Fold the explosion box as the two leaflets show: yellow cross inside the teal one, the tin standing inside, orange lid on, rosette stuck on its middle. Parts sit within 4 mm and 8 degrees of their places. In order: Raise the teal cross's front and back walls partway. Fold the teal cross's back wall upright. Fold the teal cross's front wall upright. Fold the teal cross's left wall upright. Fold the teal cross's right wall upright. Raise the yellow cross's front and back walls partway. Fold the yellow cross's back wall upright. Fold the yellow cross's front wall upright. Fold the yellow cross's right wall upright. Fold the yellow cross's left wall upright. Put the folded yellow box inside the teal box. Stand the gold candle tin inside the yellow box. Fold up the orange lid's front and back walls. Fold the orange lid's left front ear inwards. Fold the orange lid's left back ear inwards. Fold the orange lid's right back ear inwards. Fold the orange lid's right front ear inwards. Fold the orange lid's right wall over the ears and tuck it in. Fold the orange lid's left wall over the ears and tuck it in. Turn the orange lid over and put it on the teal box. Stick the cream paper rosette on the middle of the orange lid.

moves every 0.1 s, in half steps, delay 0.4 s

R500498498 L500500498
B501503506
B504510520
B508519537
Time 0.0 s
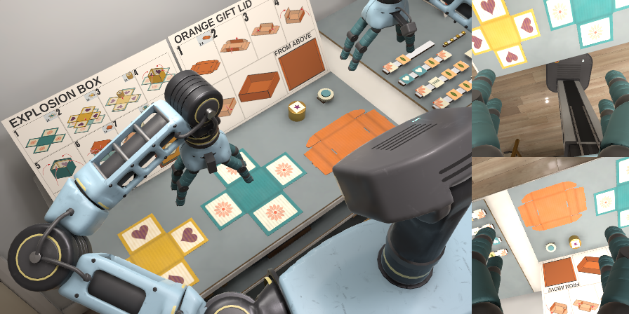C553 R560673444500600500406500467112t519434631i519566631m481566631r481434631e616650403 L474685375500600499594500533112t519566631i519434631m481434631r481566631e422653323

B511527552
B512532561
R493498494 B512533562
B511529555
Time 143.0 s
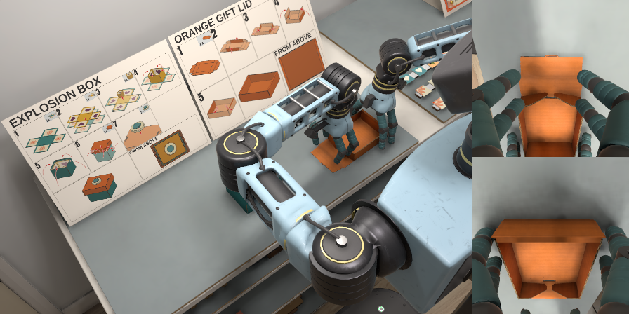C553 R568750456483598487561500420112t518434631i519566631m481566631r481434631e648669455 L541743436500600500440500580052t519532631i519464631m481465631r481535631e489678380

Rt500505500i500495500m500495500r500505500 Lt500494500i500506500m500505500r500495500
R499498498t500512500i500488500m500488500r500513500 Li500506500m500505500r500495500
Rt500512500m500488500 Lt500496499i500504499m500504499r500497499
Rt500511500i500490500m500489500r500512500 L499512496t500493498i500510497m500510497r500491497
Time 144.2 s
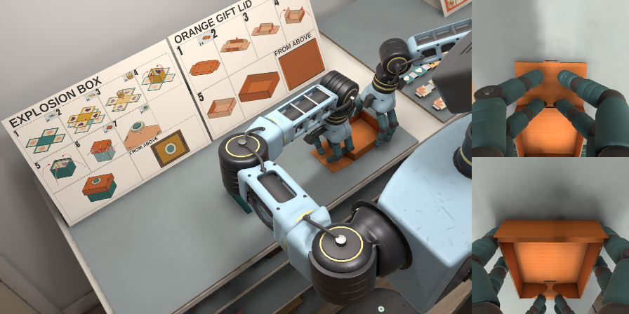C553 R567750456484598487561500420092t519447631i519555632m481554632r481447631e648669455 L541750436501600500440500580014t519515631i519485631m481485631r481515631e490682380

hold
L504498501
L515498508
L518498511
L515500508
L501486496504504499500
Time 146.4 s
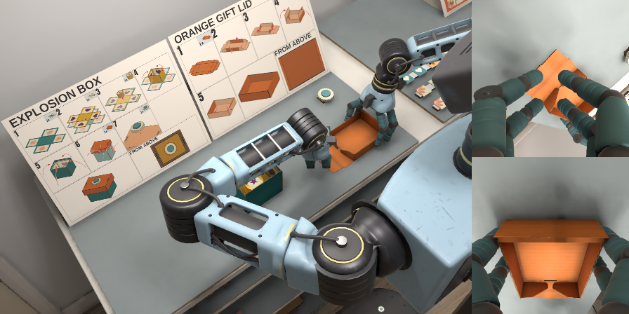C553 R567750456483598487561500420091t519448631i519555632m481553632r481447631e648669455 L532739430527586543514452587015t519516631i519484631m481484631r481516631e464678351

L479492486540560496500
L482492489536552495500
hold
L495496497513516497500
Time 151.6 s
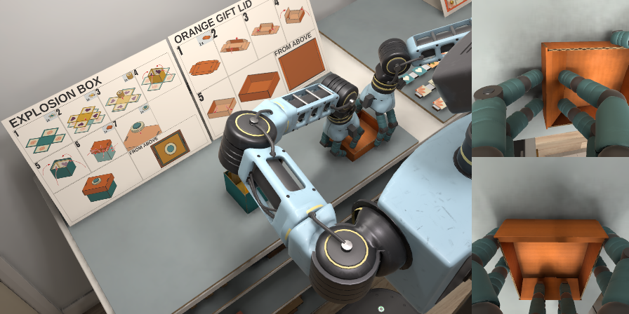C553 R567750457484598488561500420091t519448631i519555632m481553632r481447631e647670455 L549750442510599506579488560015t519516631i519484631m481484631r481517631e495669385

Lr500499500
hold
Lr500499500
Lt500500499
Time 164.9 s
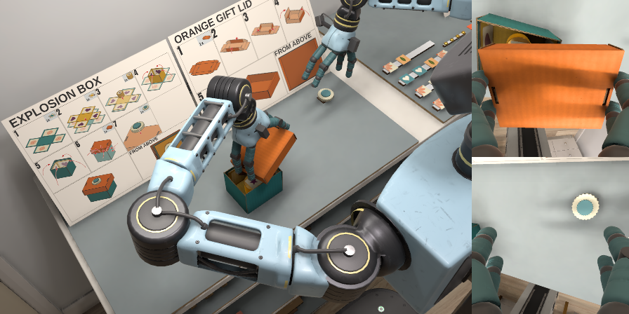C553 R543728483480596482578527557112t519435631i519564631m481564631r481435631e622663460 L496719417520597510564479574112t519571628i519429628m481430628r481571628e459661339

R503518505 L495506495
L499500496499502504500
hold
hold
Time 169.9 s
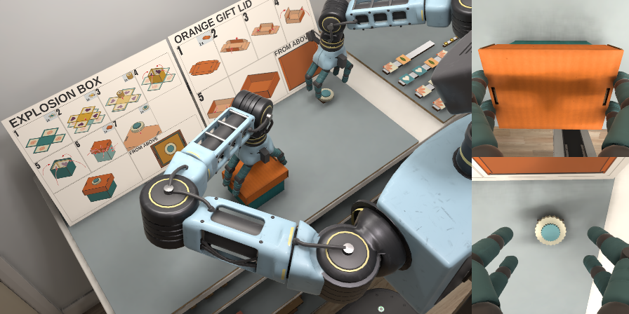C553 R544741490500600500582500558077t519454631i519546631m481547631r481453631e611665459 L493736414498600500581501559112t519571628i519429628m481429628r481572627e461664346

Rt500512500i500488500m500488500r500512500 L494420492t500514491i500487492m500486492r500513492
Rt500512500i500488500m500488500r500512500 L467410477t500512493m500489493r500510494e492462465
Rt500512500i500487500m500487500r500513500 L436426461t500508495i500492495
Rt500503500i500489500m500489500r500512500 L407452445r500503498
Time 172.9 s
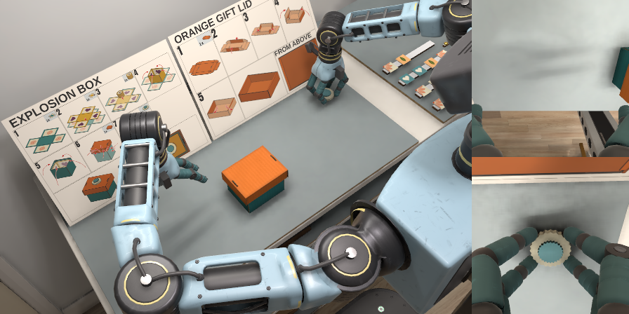C553 R544747490500600500582500557026t519479630i519522631m481523631r481477631e610667459 L445717388501600500582499558112t519585620i519415619m481416620r481585620e458662312

R433454400e454470486
R427478389
R424490384500498500500
R425496382
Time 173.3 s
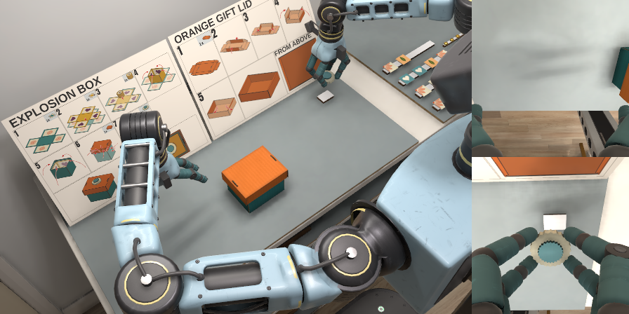C553 R541728486499600500582500557026t519479630i519522631m481523631r481477631e611659458 L445717388501600500582500558112t519585620i519415619m481416620r481585620e458662312

R424496384
R424496384
R424496384498498501500
R424498384
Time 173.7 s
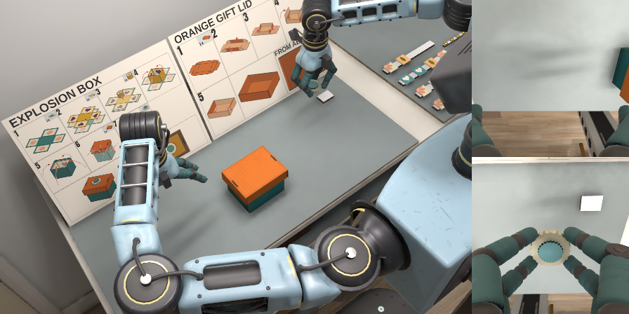C553 R528724468501600500582499558026t519479630i519522631m481523631r481477631e601656456 L445717388501600500582500558112t519585620i519415619m481416620r481585620e458662312

R424498384
R425498382500498502500
R425496382
R426498384e418504425
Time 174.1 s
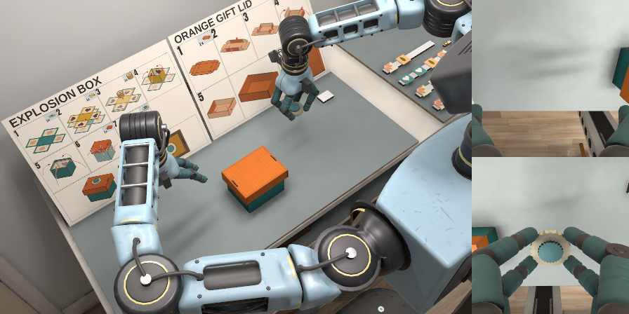C553 R515723449501600500581499558026t519479630i519522631m481523631r481477631e589655450 L445717388501600500582500558112t519585620i519415619m481416620r481585620e458662312

R433510392 Le501492504
R439522406
R460522436
R482512466500498502500
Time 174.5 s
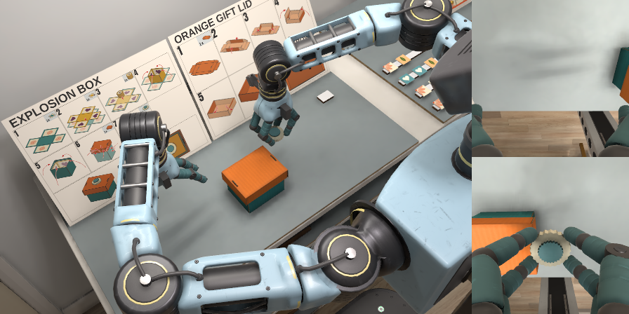C553 R502723429501600500581499559026t519479630i519522631m481523631r481477631e575657440 L445717388500600500582500558112t519585620i519415619m481416620r481585620e458662312

hold
hold
hold
hold
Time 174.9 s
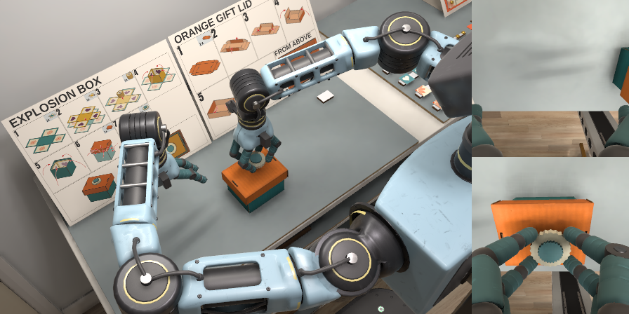C553 R492726415501600500581499559026t519479630i519522631m481523631r481477631e566659430 L445717387500600500582499558112t519585620i519415619m481416620r481585620e458661312

hold
hold
R504498501
hold
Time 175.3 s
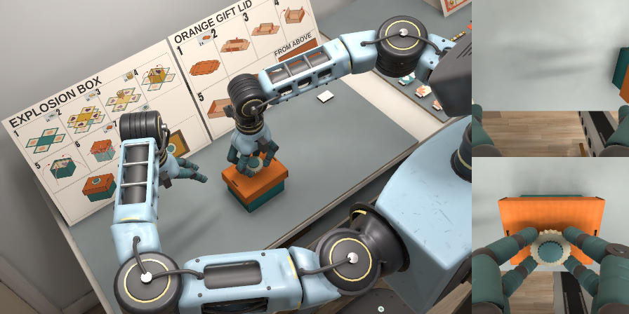C553 R492726414500600500580500560026t519479630i519522631m481523631r481477631e566659430 L445717388500600500582500558112t519585620i519415619m481416620r481585620e458661312

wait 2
R504510501
R506520501
R506528501502502500500
R504528501
R504520501
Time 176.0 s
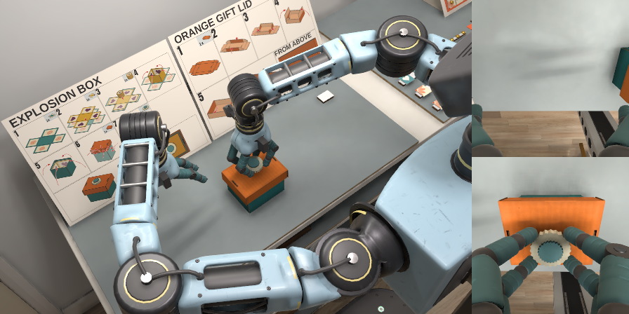C553 R492726414500600500580500560026t519479630i519522631m481523631r481477631e566660430 L445717388501600500582499558112t519585620i519415619m481416620r481585620e458661312

hold
hold
hold
hold
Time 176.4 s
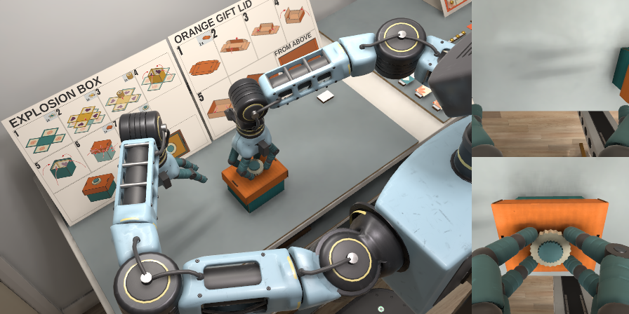C553 R492731415500600500581500559026t519479630i519522631m481523631r481477631e566662430 L445717388501600500582499558112t519585620i519415619m481416620r481585620e458661312

Rt500502500i500496499m500495499r500504499
Rt500501500i500501500m500500501r500501500
Rt500498500i500502500m500502500r500498500
Rt500496500i500504500m500504500r500496500
Rt500495500i500504500m500505500r500495500
Ri500504500
Rt500497500m500504500r500496500
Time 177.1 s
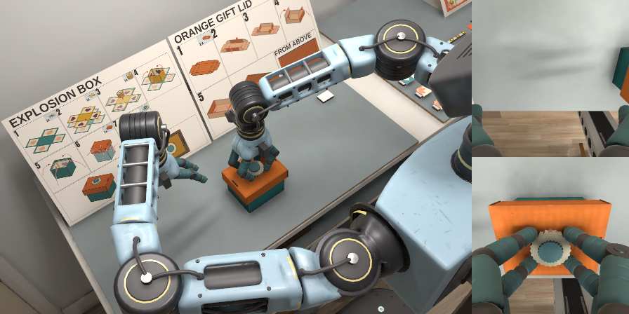C553 R492731415500600500581500559028t519479631i519523631m481523631r481477631e566662430 L445717388501600500582499558112t519585620i519415619m481416620r481585620e458661312

Rt500497500i500503500m500504500r500496500
Rm500504500
hold
R502490499i500502500
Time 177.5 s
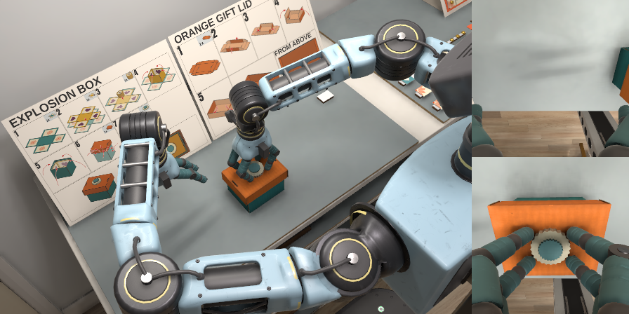C553 R492731415500600500581500559036t519474630i519526631m481527631r481473630e566662430 L445717388501600500582499558112t519585620i519415619m481416620r481585620e458661312

R502470499
R496458499497500505500m500499500r500500501
R484462500490500514500
R471474501484500523500
R463486501480500528500
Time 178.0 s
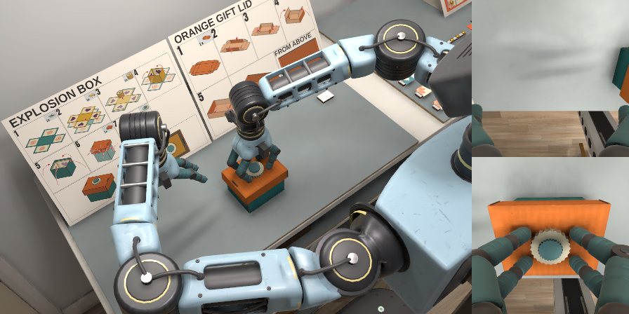C553 R492730415500600501581500559040t519472630i519529631m481530630r481471630e566661430 L445717388501600500582499558112t519585620i519415619m481416620r481585620e458661312

R467494502483500525500t500499501m500500501
R479504501490500516500
R492512498494500509500
R500518498
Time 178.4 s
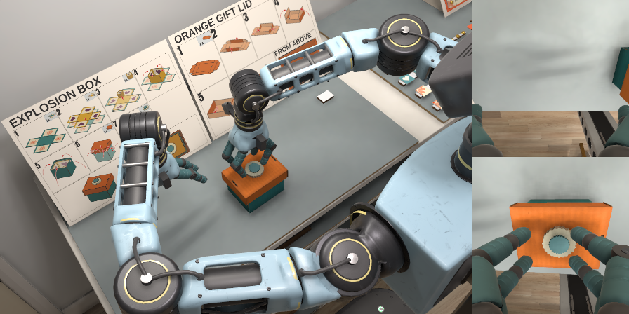C553 R488725415490599493580512559041t519472630i519529631m481529630r481471631e568660432 L445717388501600500582499558112t519585620i519415619m481416620r481585620e458661312

R504516499
R504510501
hold
hold
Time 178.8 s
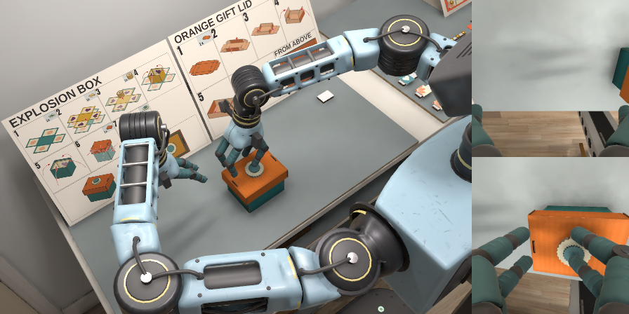C553 R484727415483598488579520558042t519471631i519529631m481529631r481471631e569663434 L445717388501600500582499558112t519585620i519415619m481416620r481585620e458661312

hold
Rm500503501
hold
hold
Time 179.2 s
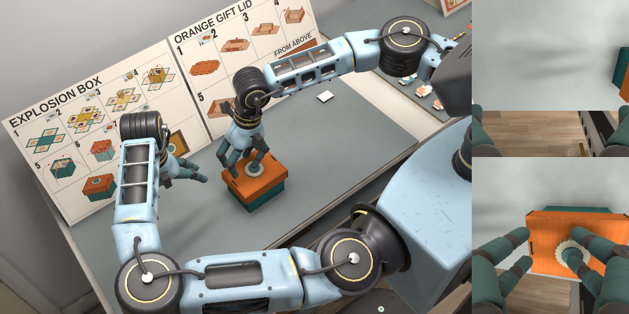C553 R485727415484598488579520558042t519471631i519529631m481527630r481471631e569663434 L445717388500600500582500558112t519585620i519415619m481416620r481585620e458661312

R512466503502500500500t500488500i500512501m500517501r500488500
R528432511502500499500t500486500i500514501m500522501r500486500
R559420529506500493500m500519500
R592434544509500488500m500506500
R614454556511500482500m500499500e569448553
R621464560511500480500
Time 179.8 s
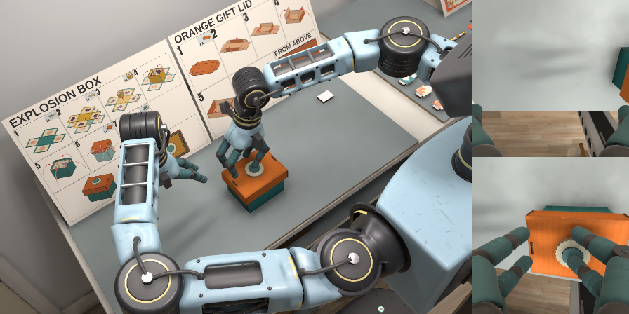C553 R485725415484598489579520558052t519466632i519533631m481534631r481467631e570661435 L445717388501600500582499558112t519585620i519415619m481416620r481585620e458661312

R622468562512500478500m500497500
R617472559511500480500
R587480541510500486500
R550488521
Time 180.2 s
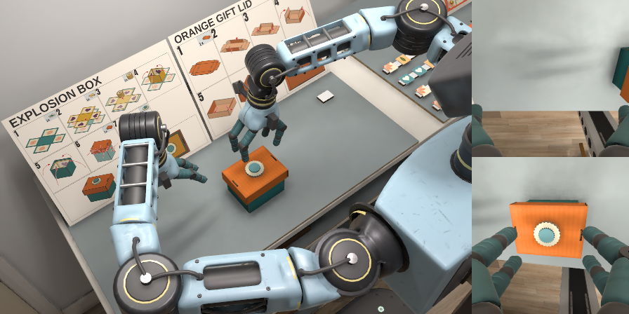C553 R499715422490599494580512559069t519457631i519542632m481545632r481458631e581652444 L445717388501600500582499558112t519585620i519415619m481416620r481585620e458660312

R521494507
R506498501501500496500
hold
hold
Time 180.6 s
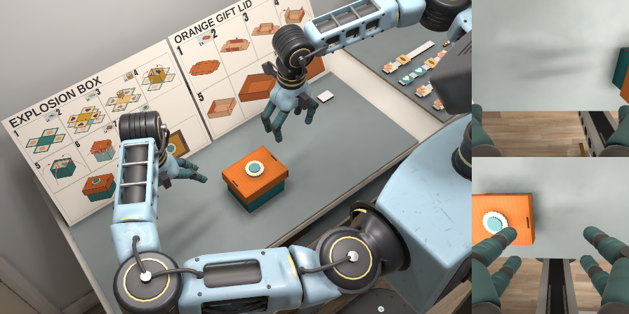C553 R516711431498600500581502559069t519457631i519543632m481543631r481457631e592647449 L445717388501600500582499558112t519585620i519415619m481416620r481585620e458660312

hold
hold
hold
hold
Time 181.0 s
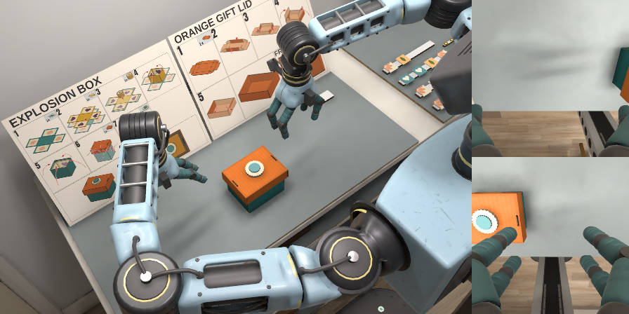C553 R517710432500600501581500559069t519457631i519543632m481543631r481457631e591647449 L445717388501600500582499558112t519585620i519415619m481416620r481585620e458660312

hold
hold
hold
hold
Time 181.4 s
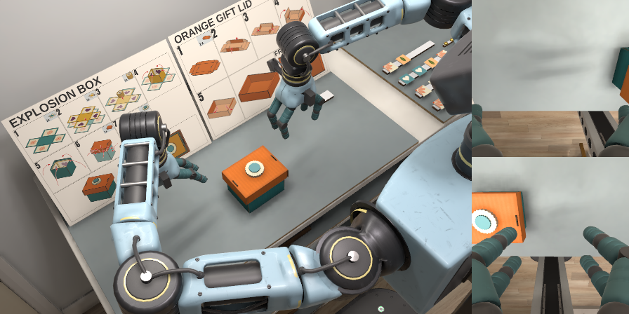C553 R517710432500600501581500559069t519457631i519543632m481543631r481457631e591647449 L445717388501600500582499558112t519585620i519415619m481416620r481585620e458660312

hold
hold
hold
hold
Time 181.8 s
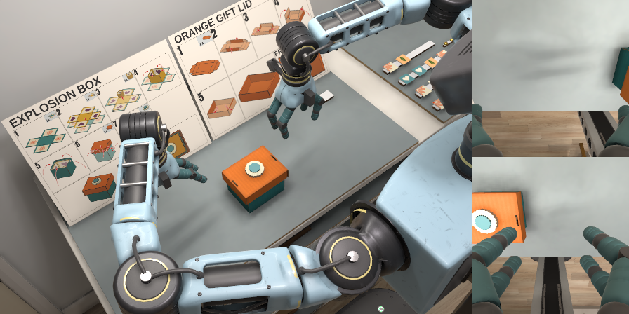C553 R517710432500600501581500559069t519457631i519543632m481543631r481457631e591647449 L445717388501600500582499558112t519585620i519415619m481416620r481585620e458660312

hold
hold
hold
hold
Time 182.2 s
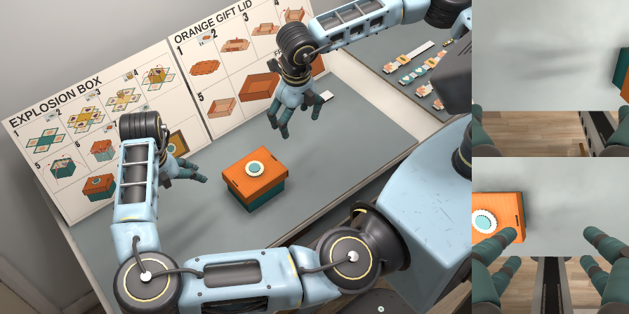C553 R517710432500600501581500559069t519457631i519543632m481543631r481457631e591647449 L445717388501600500582499558112t519585620i519415619m481416620r481585620e458660312

done
